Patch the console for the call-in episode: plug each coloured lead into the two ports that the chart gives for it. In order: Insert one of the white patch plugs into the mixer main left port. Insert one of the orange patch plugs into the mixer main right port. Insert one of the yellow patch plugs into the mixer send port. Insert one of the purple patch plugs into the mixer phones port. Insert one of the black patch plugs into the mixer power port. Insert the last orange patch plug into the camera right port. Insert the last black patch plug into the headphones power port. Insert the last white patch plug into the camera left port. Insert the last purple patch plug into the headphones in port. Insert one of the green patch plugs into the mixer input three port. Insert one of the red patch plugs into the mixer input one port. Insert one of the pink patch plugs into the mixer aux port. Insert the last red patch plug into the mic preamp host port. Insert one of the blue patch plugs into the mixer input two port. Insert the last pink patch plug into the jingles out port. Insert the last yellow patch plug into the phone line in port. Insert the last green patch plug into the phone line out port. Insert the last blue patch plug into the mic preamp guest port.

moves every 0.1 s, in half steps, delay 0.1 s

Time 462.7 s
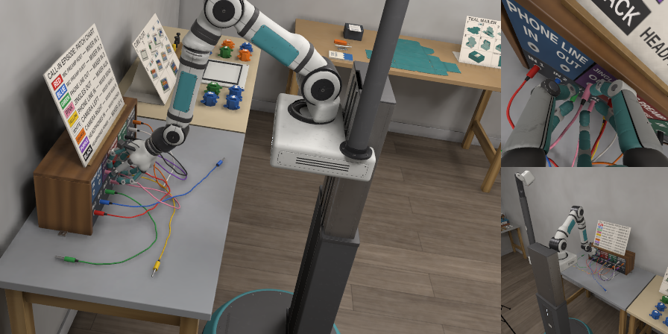C533 R430758611430571506530522593038t500473647i526492647m516522646r484522647l474491646e499615610

R526474495500492500500
R536470487500488500500
R542474480500482500500
R542482474500474500500
R538490471500468500500
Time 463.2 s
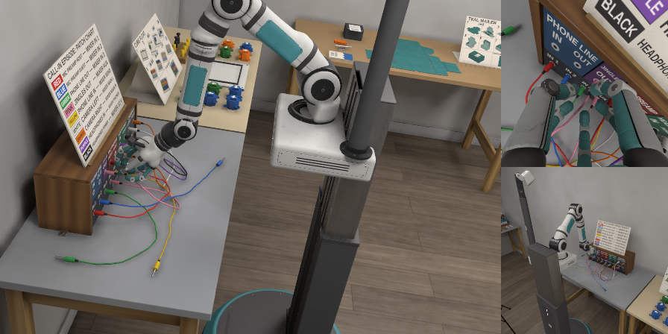C533 R439752606430571496517522596038t500473647i526492647m516522646r484522647l474491646e504608611

R538498469498466501500
R532502467498464501500
R532508467500464500500
R532510465500464500500
R532512467498464501500
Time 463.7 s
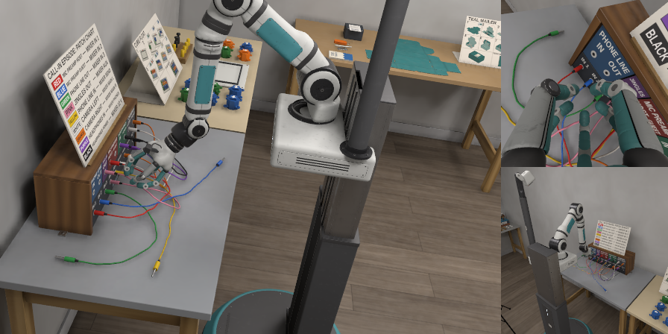C533 R447753598433571477488521597038t500473647i526492647m516522646r484522647l474491646e504607613

R531512467498464501500
R531512467498464501500
R531514467500464500500
R531518467500462500500
R531520467500462500500
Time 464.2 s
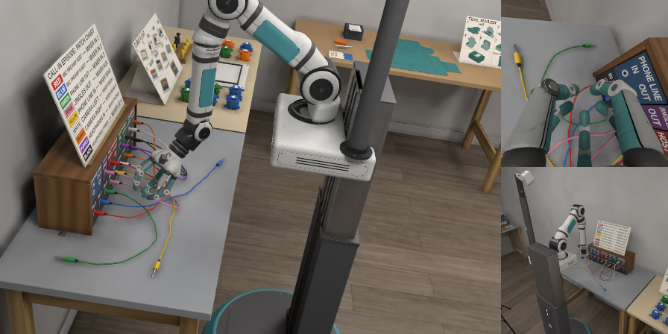C533 R455757587445571456457521588038t500473647i526492647m516522646r484522647l474491646e502611615

R531520467497464499500
R533522469497464499500
R531526469500464500500
R533528469500464500500
R533528469500464500500
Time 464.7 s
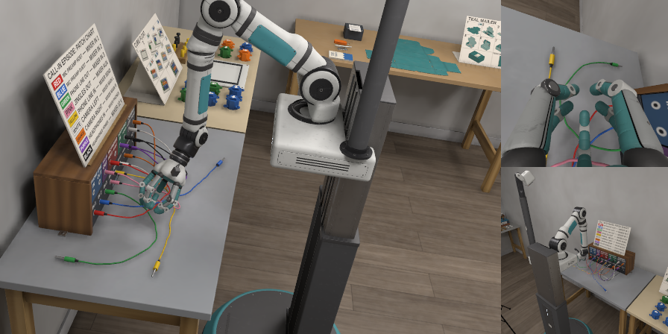C533 R464764577464571439428522566038t500473647i526492647m516522646r484522647l474491646e497619616

R532530471500464500500
R530528472500466500500
R526524473500470500500
R524520478499476498500
R521516482499480498500
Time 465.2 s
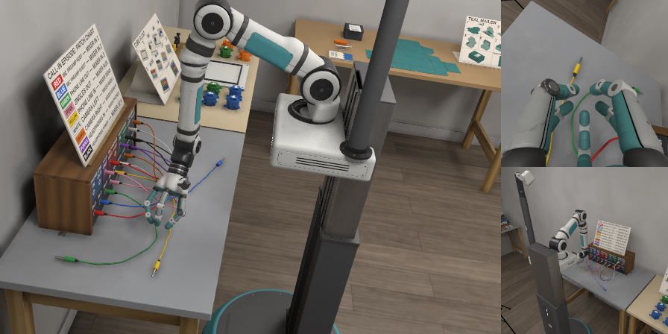C533 R471771569482571432413521545038t500473647i526492647m516522646r484522647l474491646e493625613

R517512487498482501500
R512510491498486501500
hold
R504500499
hold
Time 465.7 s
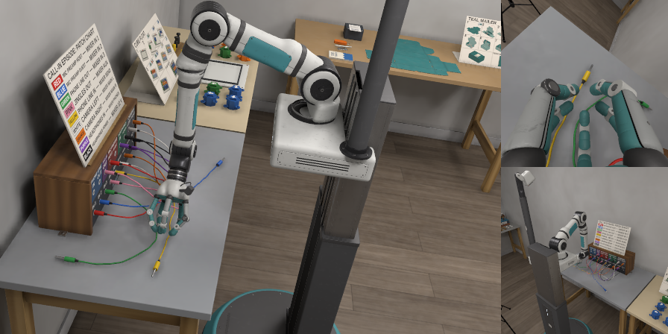C533 R474774566490570430409522535038t500473647i526492647m516522646r484522647l474491646e492629612

hold
R500498489
R497500475503502501500
R497500463
R497500456502502499500
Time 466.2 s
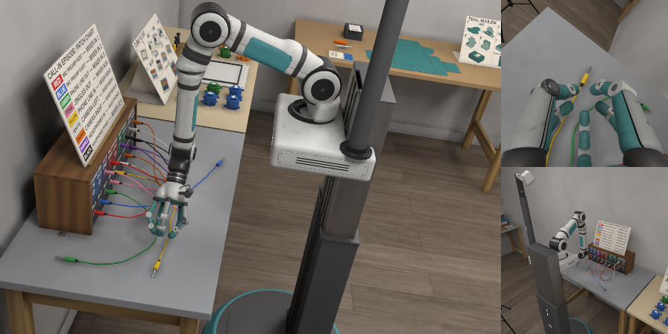C533 R474775561490571431409521536038t500473647i526492647m516522646r484522647l474491646e492629607

R496502448502502499500
R496504442503504501500
R494508445503504501500
R496512455502502499500
R498518471
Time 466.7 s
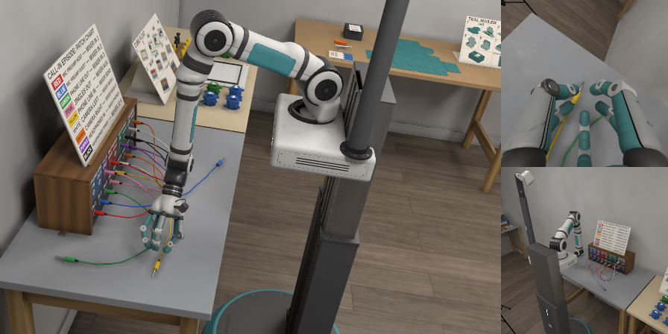C533 R472777547489573433410521538038t500473647i526492647m516522646r484522647l474491646e494630594

R500524487
R501526497
R503528501
R503526501
R503522501
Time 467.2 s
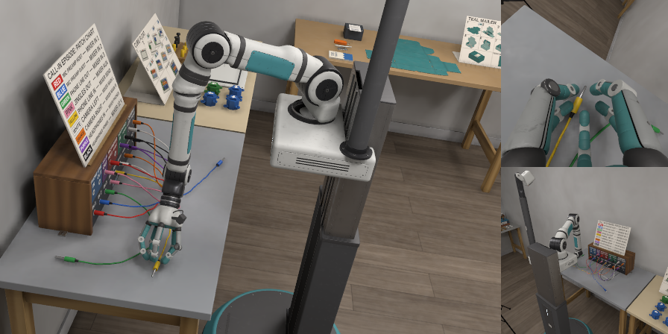C533 R472784545489573433410521538038t500473647i526492647m516522646r484522647l474491646e493636592

R501514504
R503508503
R501502502
hold
hold
hold
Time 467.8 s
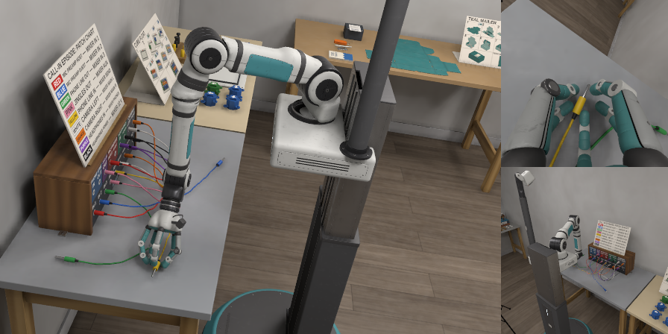C533 R471787545489573433410521538038t500473647i526492647m516522646r484522646l474491646e492640592

R503502503500502500500t500504500i497501500m498497500r502498500l502501500
R504504505t500507500i493502500m496495500r504495500l506502500
R504504505500502500500t500510500i490503500m494492500r505492500l508504500
R502504506t500511500i489504500m493491500r505491501l510504501
R502504506t500507500i491503500r504492501l503502501
R502504506t500503497i494502496m496495496r502494496l505504496
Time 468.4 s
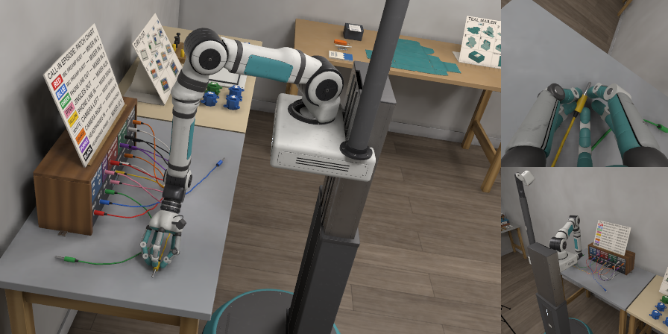C533 R472788546488573433411521540019t500484647i517495647m510514647r491516647l483492647e491641592

R503504503t500509492i485505488m491488488r507485487l514508488
R503504503t500516487i477507480m486481480r513477479l524512480
Rt500515488i479507481m487482481r513477479l524513480
Rt500513491i482506485m490485486r511478482l521513483
Rt500509494i485505489m492488490r509481486l517512487
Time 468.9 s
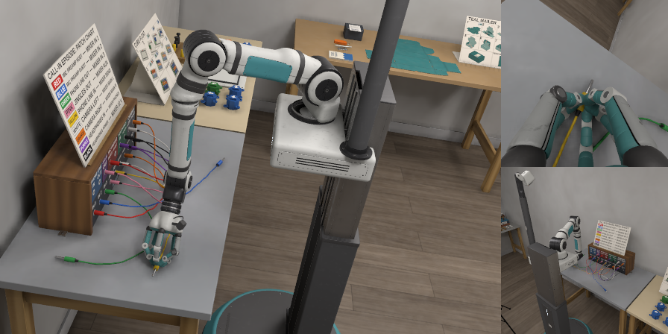C533 R472789547488573433411521540005t500491641i508497640m504507640r496513643l489491642e491642593

Rt500509494i485505488m491487489r509480485l518512486
Ri486505489m492488490r508481486l517512487
Rt500505496i491503493m495492494r505485490l512510491
Rt500505497i491503494m496493495r505486491l511510492
Ri490503493m495492494r506485490l512510491
Rt500508496i488504492m494490493r507483489l514511490
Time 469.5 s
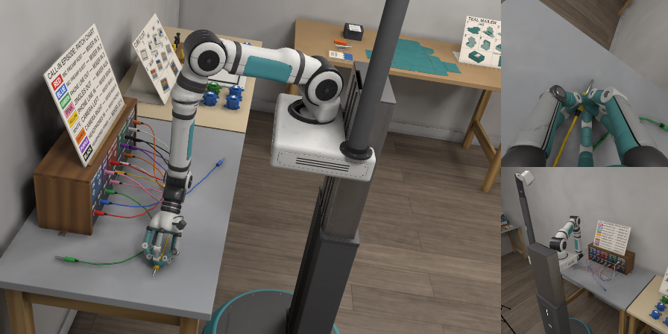C533 R472789547488573433411521540006t500490641i508497641m504507640r495514643l488491643e491642593

Rt500507496i489504493m494491494r506484490l513510491
Rt500503499i494502497m497496498r503489494l508508495
Rt500499501i499501500m501500501r499493497l503506498
Rr500493497
R503494501t500502499i496502498m499497499r502490496l506507496
R503490501t500504498i494502497m497496498r503489495l508508495
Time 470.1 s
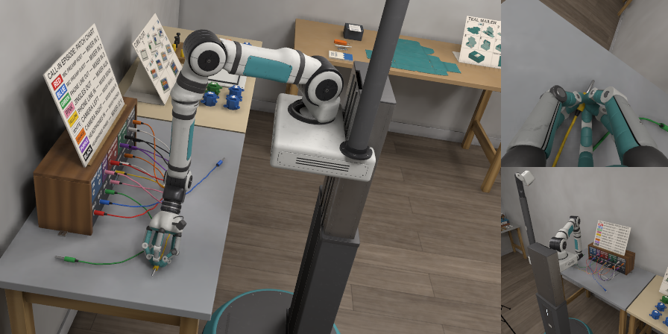C533 R472789547488573433411521540009t500488643i510496642m505508641r495515644l487491644e491642593

R501484502t500505498i493503496m497495497r503488494l509508495
R500480504500502500500t500505497i492503495m496494496r504487493l510509494
R498474507500504500500t500506497i491503494m495493495r505486492l511509493
R498468507500506500500t500507496i489504494m495492494r506485491l512509492
R495462508500508500500t500505498i492503496m496494496r504487493l510508494
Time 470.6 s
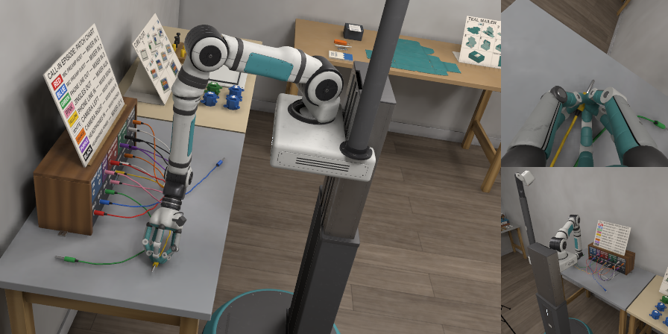C533 R471785547487573433411521541007t500490643i509497642m505507641r495514644l488491644e492638593

R493464511500508500500t500508495i488504492m494490493r507483490l514510490
R497476510500506500500t500509495i487504491m493489492r507482489l515511489
Rt500510494i485505490m492488491r508481488l517511488
Rt500511493i484505489m492488490r509480486l518511487
Rt500511493i483506488m491487489r509479486l518512487
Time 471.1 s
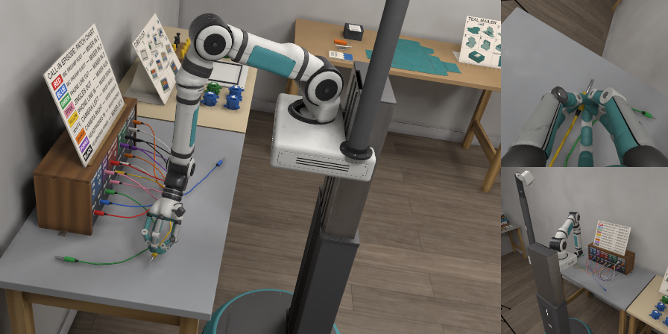C533 R470779549483573434414521546005t500490643i509497642m504507641r495514644l488491644e494632594

R501498502t500512492i482506487m490486488r510478484l519512485
R497492503499504503500t500513492m490485488r511478484l520513485
R492486507499512503500t500513491i481506485m489484486r511477482l521513484
R489480510498518501500t500510494i485505490m492488491r509481487l517511488
R487476511498522501500t500506496i490503493m495492494r505485491l512509492
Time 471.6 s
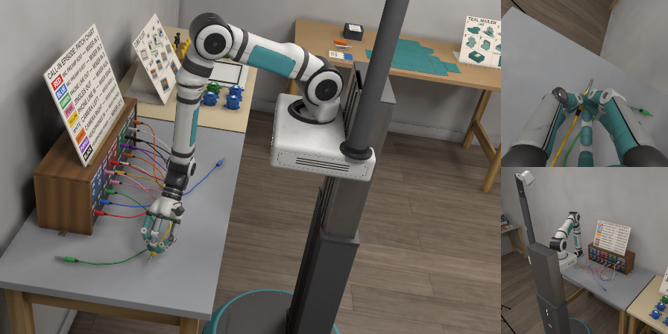C533 R468777550479573435416521550004t500491643i508497642m504507642r496514644l489491643e494630595

R481472513498526501500t500502499i495501497m499496498r502490495l506507496
R480468516498530501500t500501500i497501499m500498500r501491497l504507498
R478466517498532501500t500502499i496501498m499497499r502490496l506507496
R477466517499534503500t500504498i494502497m498496498r503489495l508508495
R477466519499534503500t500505497i492503495m496494496r504487493l510508494
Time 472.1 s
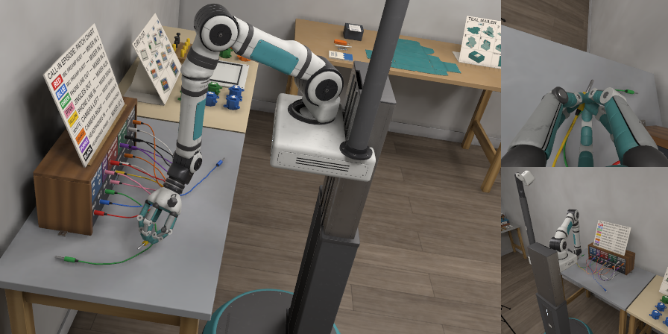C533 R462769554462572441432522570007t500489644i510497643m505507643r495515646l487491645e498623594

R477468519498534501500t500506496i491503494m496493495r505486492l511509493
R478470521498534501500t500507497i490504494m495493495r505485492l512509493
R478472521499534503500t500507496i489504493m495492494r506484491l513509492
R480474520499534503500t500508496i488504493m494491494r506483490l513510491
R478474521499534503500t500509495i486504492m494490493r507482489l515510490
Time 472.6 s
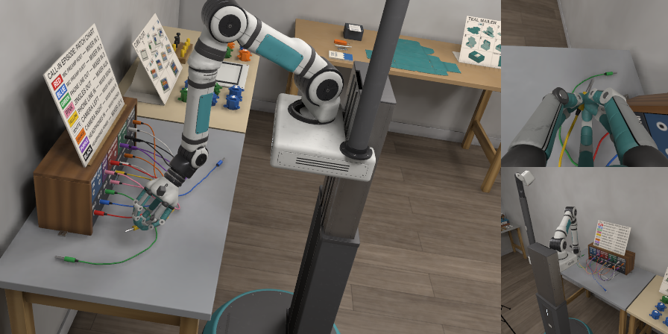C533 R455762559445570455457522587006t500491644i509497643m504507642r495514645l488491645e502616592

R479476523501534502500i487504492
R481478524501534502500t500504497i492502495m497495496r504487493l509508494
R479480525499534503500t500500499i498501499m501500500r500492497l503506498
R477480525499534503500m500499500
R478482527501536502500t500502500i497501499l505506498
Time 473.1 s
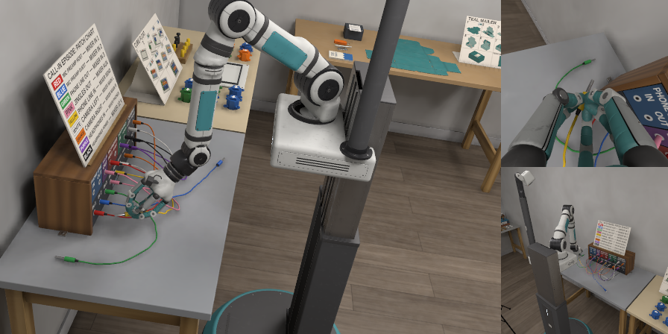C533 R448756565433569473485523596007t500490644i510497644m505507643r495515646l487491645e506612589

R479482529500536500500t500503499i495502498m499497499r502490496l506507496
R480486531501534497500t500504498i493502496m498496497r503489494l508507495
R476488534501534497500t500505497i492503495m497495497r504487494l509508494
R478494538502532495500t500506497i491503495m496494496r504486493l510508494
R477500543501530491500t500506497i490503494m496493496r505485492l511508493
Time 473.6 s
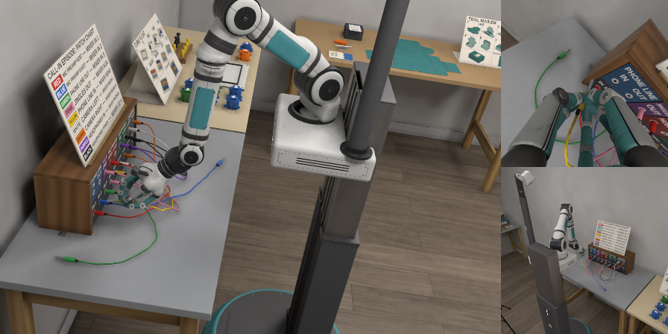C533 R442753574429570496516522596007t500490644i510497644m504507643r495515646l487491645e509610587

R473506542500524489500t500502499i496501498m500498499r501491496l505506497
R466512536498520490500t500499500i501500500m501501501r499494498l501505499
R469514524500512494500t500506497i491503495m497494496r504486493l510508494
R473514514501506497500t500510494i485505490m493489492r508481488l516510489
R483508506t500511493i483505489m492488491r509480487l518511488
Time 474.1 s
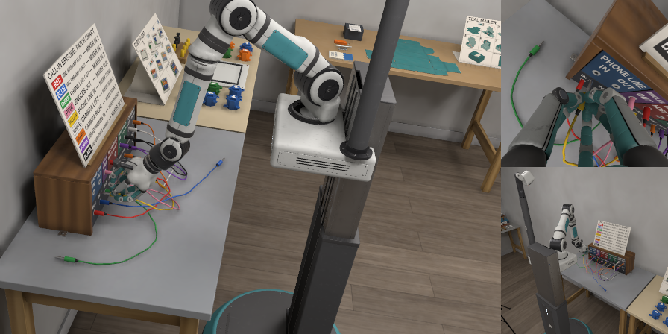C533 R434756583435576508535520592006t500490645i510497644m504507643r495515646l487491646e505613590

Ri485505490r508481488
Rt500508495i487504491m494491493r507483489l514510490
Rt500508495i486505490m494490492r508482488l515510489
Rt500509495i484505490m493489492r508481488l516511489
R498498501499500503500t500510494i483505489m492488491r509480487l517511488
R496496500500502506500t500511493i482505488m492487490r510479486l518512487
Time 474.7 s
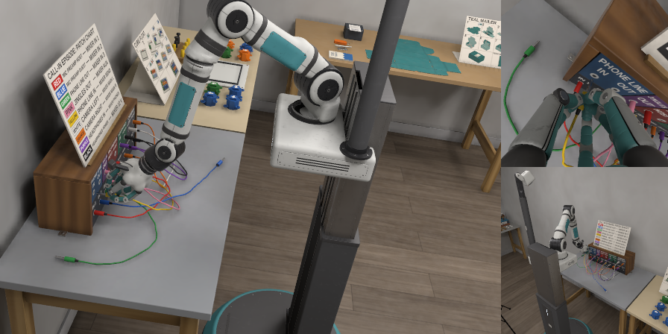C533 R432757583435576508535520591004t500492644i509497644m504506643r495514646l488491645e505614590

R494496502500502506500i481506487m491487489r510478485l519512486
R494498502t500512492i480506486m491486488r511478484l520512485
R493498503i480506485m490485487r511477483l521513484
R489498504t500513491i479507484m489484486r512476482l522513483
R486498503t500514490i478507483m489483485r512475481l523513482
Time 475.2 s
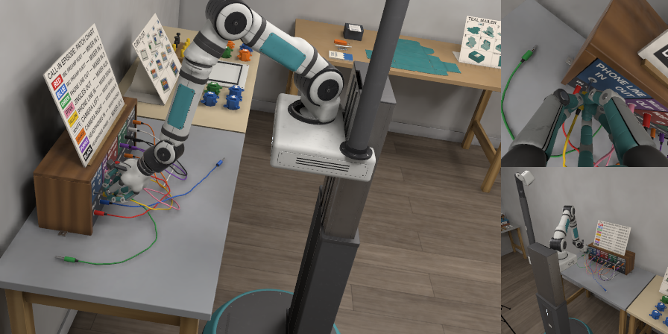C533 R430757583433574509535521591003t500492644i509497644m503506643r495514646l489491645e504615590

R488498502t500513491i479506484m490484486r512476482l522513483
R493498503t500511493i482505487m491487489r510479485l519512486
Rt500513491i479506484m490484486r512477482l522513483
Rt500515489i476507481m488482483r514474478l524514480
Rt500517487i474508478m487480480r515472475l527515477
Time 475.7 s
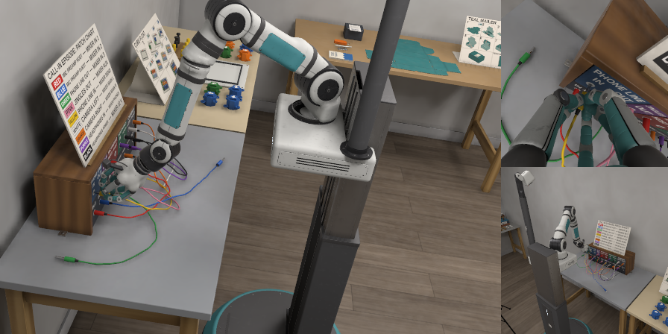C533 R428757583433574509535521591002t500493643i509498644m503506642r495513646l489491645e503616591

Rt500517488i474508479m487480481r516472476l527514478
Rt500511492i480506485m491486487r512478482l521512483
R500496500t500495499i498500496m501500498r501493494l504505495
Rt500482503i514495502m511514504r491507500l489500501
Rt500482504i517494503m513516505r489509501l485499502
Rt500484504r489509502l484499502
Rr490507502l488500502
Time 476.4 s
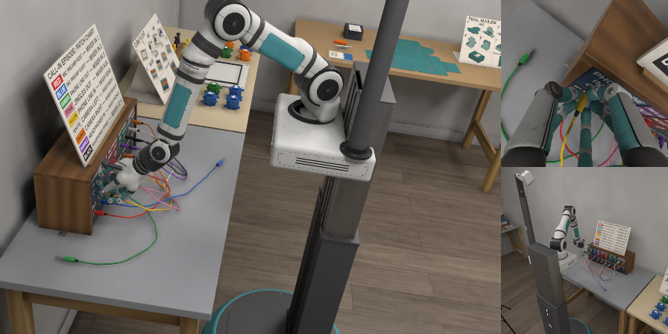C533 R427757583433574509535521591028t500477646i521493645m512517645r488520646l479491646e503616591

R503498503r496502501l496501501
Rr500499500l500501500
R501498504501500502500l502501500
R501496502
R503494501499498503500
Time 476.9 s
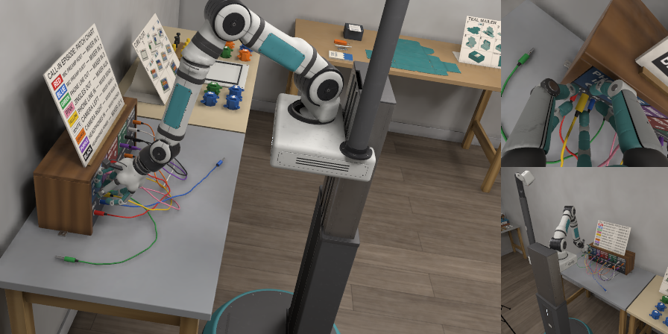C533 R427757583432573509535521591039t500472647i526491647m516522647r483522647l473491647e503616591

R503492501500498504500
R505490502500496504500
R509488501501496504500
R511490502500496506500
R513496501500498506500
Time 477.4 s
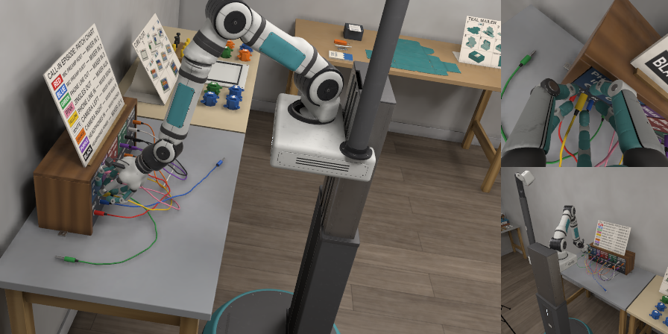C533 R428755583429570507531522592039t500472647i526491647m516522647r484522647l474492647e504614591

R513502501500498504500
R511506500500496504500
R510510503
R508512504501500502500
R505508502
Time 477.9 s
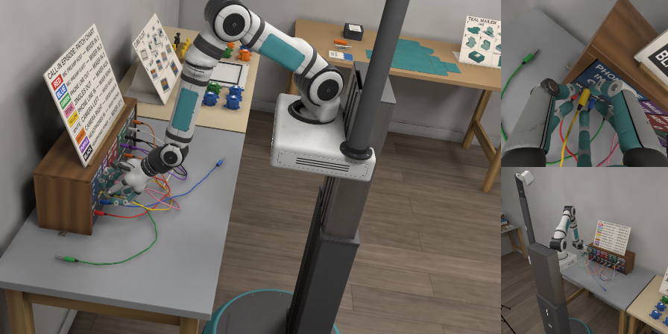C533 R430757583427568506529523593039t500472647i526491647m516522647r484522647l474492647e503617590

R503502501
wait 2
Rt500501500i499500500m499499500r501499500l501500500
R504500500t500505500i495502500m497496500r503496500l505501500
R507502502m497495500l505502500
R507502502t500505500i495502500m497495500r503496500l505502500
R505502502t500505500i495502500m497496500r503496500l505502500
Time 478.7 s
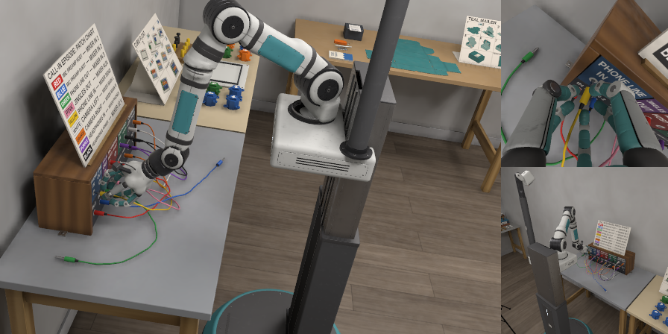C533 R431758583427568506529523593031t500476647i523493647m514519647r486519647l477493647e502617590

Rt500506497i491503496m494492496r506493496l509503496
Rt500501500i498500500m499498500r501499500l502500500
R501496502t500503499i496501498m497496498r502497498l504501498
R499494503t500508497i490503495m493491494r506491495l510503495
R496492501t500499501i501500501m500501501r499501501l499500501
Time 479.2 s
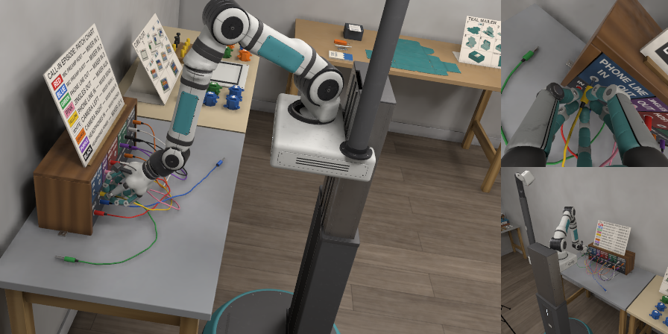C533 R431758583427568506529523593019t500482646i516495645m510513646r489514645l483494645e502617590

R496494501t500498501m503504502
R496494501m505507503r497504503l494499503
Rm503504502r498502502
Rr500500501l499500501
hold
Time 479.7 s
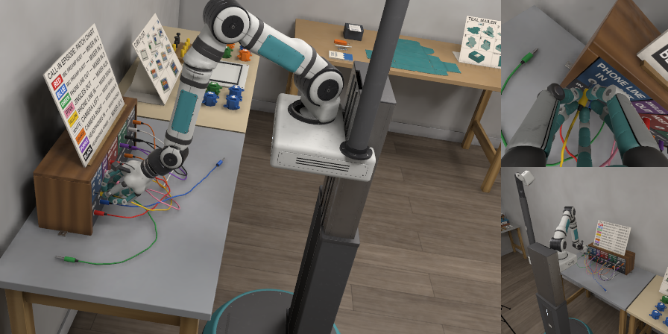C533 R430758583427568506529523593022t500481646i517494646m511516647r488516647l481494647e503617590

Rr501499499l501500499
Rt500501500i499500500m498498499r502497499l503501499
R503498503t500504500i496501500m496495499r504495499l506502499
R505496502499500498500r502497500l504502500
R507494502t500504501i495502500m497496500r500500499l499500500
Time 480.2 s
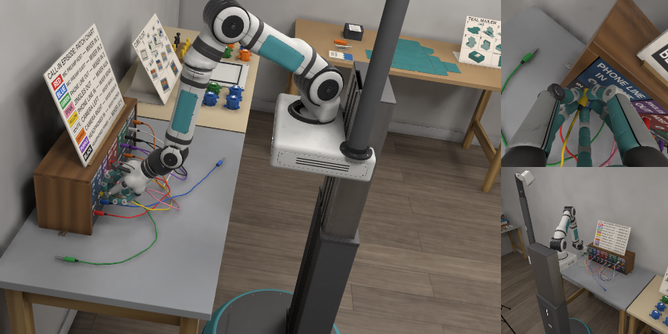C533 R430758583427568506529523593018t500483646i516495647m510514647r490514647l484494647e503617590

Rt500504500i495502500m498496500
R505498502t500501499i497501498m498497498r503495498l505502498
R504498500t500508494i488504492m493489492r509486492l516506492
R503496501t500515489i479507483m487481483r516477483l526509483
R496496501t500520486i472509477m483476477r518473476l531512476
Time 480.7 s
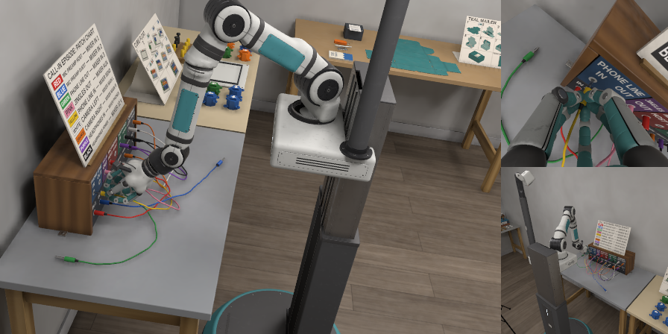C533 R431757583428569506529523593009t500488645i510496645m506509645r493512646l487494646e503616590

R493496503499500498500t500513492i480507485m488483485r512480484l522510484
R491496503
Rt500508496i486505491m492488491r508485490l516509490
R492498503500500500500t500504498i491503495m495492495r505489494l510507494
Rt500500501i497501498m499497498r502494497l505505497
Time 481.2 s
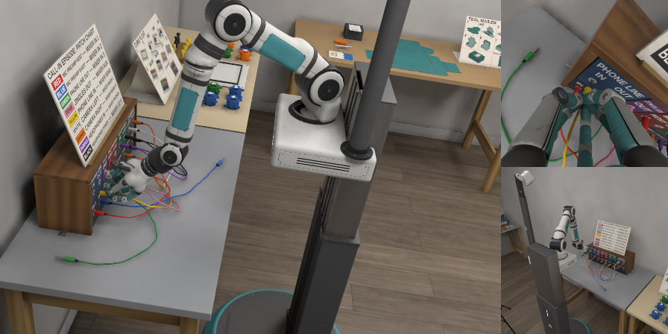C533 R431757583428570506529522593004t500490644i509497644m505508644r495511645l489494645e503616590

Rt500501499i495501497m498496497r503493496l507505495
R492496503t500503499i494502497m497494497r505491495l509506495
Rt500504498i492503496m495493496r506490494l511506494
R494498502t500505497i491503495m495492495r507489493l512506493
R492500501t500506497i489504494m494491494r507487492l513507492
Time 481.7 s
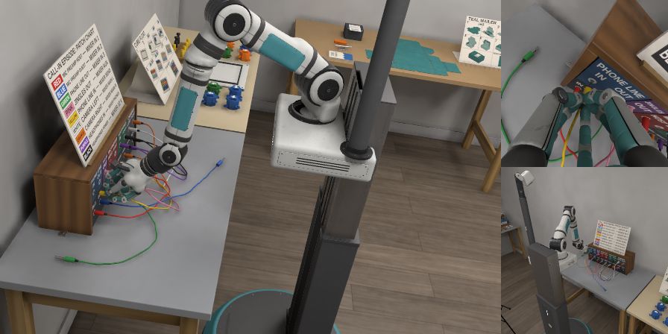C533 R430757583429570506529522593006t500490645i510497645m505508645r493511646l488494646e503616591

R485500501t500507496i489504493m494490493r508487491l515507491
R482498503i488504492m493489492r508486491l516508490
R482498504t500508495i487504491m493488491r509485490l517508489
R480496503t500506496i490503493m495491493r507487492l514507491
R475496503t500502499i496501498m498496498r503492496l508505496
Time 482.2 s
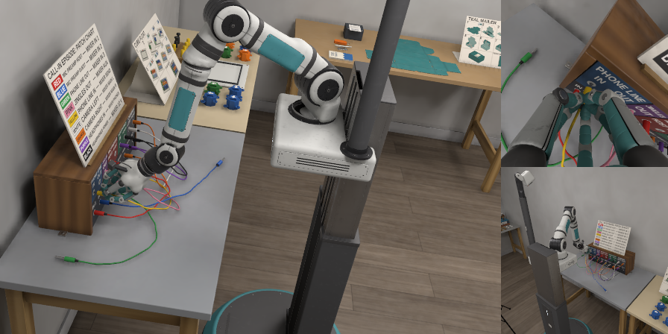C533 R428758584429570506530522593004t500490644i509497644m504508644r494511646l488494646e502617591

R471496502t500501499m499496498r503493496l507505496
R474496503r504492496l508505496
R482496503t500503499i494502497m497494497r505491495l510505495
Rt500502499i495502497m498496498r504492496l508505495
hold
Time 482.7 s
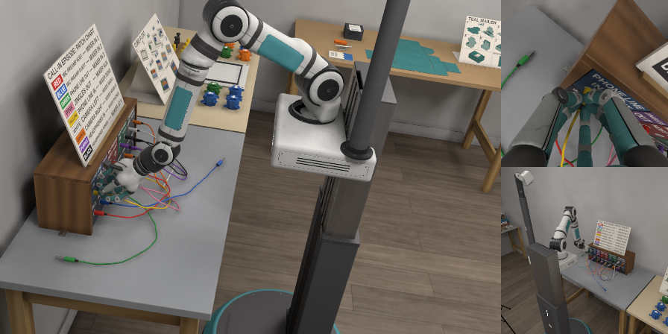C533 R425758584429570506530522593006t500489645i510497645m505508645r493512646l487494647e502618592

hold
R490496502t500500499i497501498m500497498r503494496l507504496
R496496501t500494501i505498500m504504500r499500498l499501498
R498498501t500486502i513496502m510511502r494508500l491498500
R501498502t500485502i516495501m511514502r492510500l488497500
Ri513496502r491510501l487497501
Rr495506501l492498501
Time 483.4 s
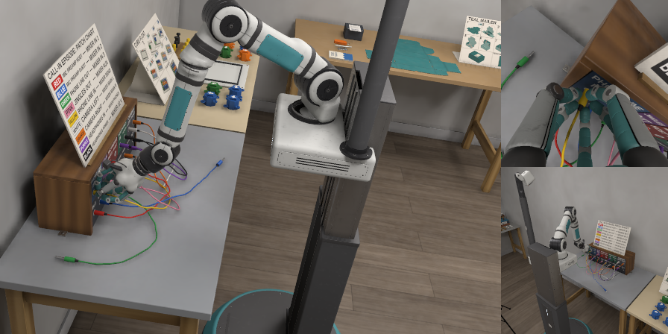C533 R425758584428570506529522593030t500476646i520493646m513518646r487519646l478492646e502617592

R504496500500500500500i506498501l497500500
R506498500i506498501r500500501
R507498502499500498500i506498501r500499500
R509498501
R509498501i503499501
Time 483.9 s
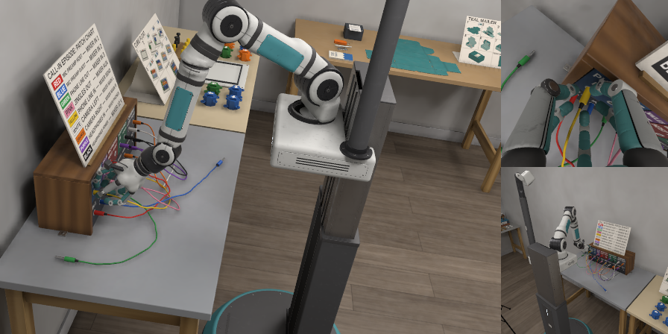C533 R426757584429570506530522593039t500473647i527491646m516523647r483522647l473492646e502617591

R509498501i501500501
R507498502499500498500i498501500
hold
R503498503500500500500
hold
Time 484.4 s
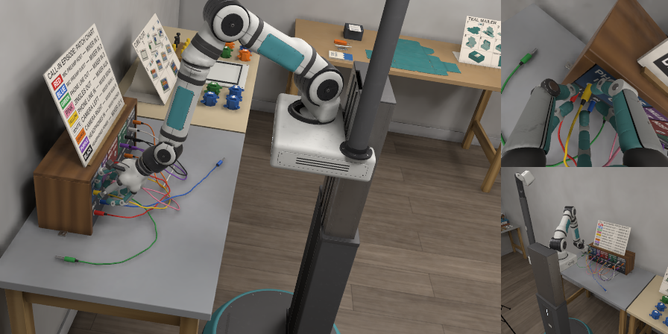C533 R427758584429571506530522593039t500473647i527491647m516523647r483522647l474492646e502617591

R503496501
R511486500
R521472499
R530458495
R531452486
R522456462
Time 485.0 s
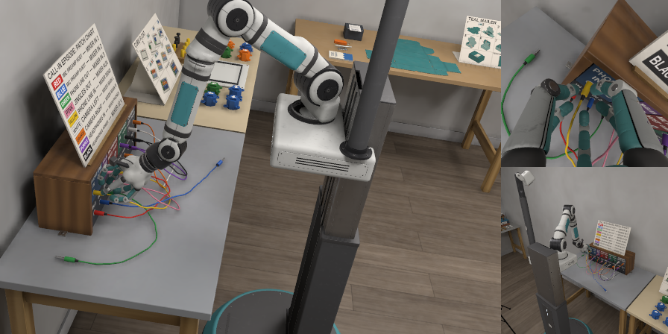C533 R431753583429571506530522593039t500473647i527491647m516523647r483522647l474492646e506612591

R511468438
R502506425
R494546421
R494572426
R493576430
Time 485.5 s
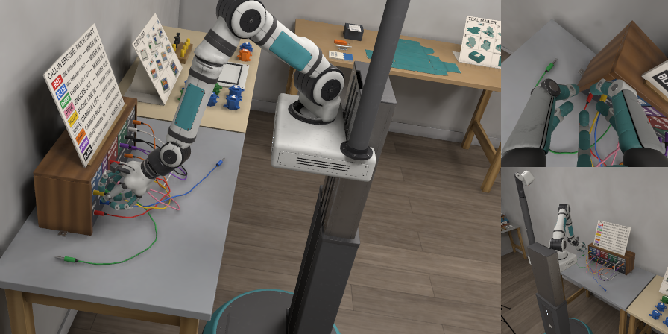C533 R433753564430571506530522593039t500473647i527492647m516523647r483522647l474492646e509616578

R495570436
R497562439
R497550446
R497538452
R499526462
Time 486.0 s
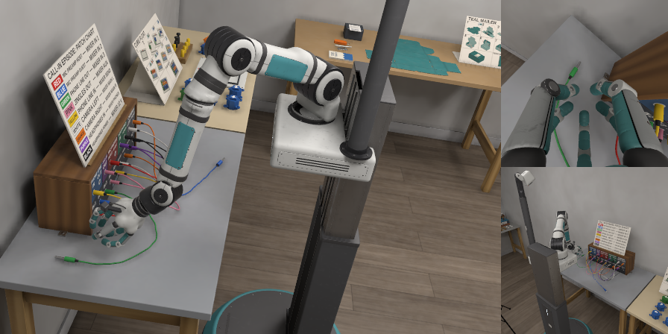C533 R431769549429571506530522593039t500473647i527492647m516523647r483522647l474492646e507631568

R500518472
R501508487
hold
hold
hold
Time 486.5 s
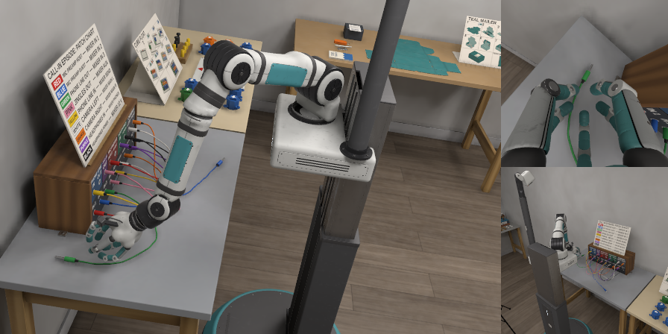C533 R430774543429571506530522593039t500473647i527492647m516523647r483522647l474492646e507636565

hold
R488498502
R475500503500502500500
R463500505499504498500
R457502505499504498500
R447502507499504498500
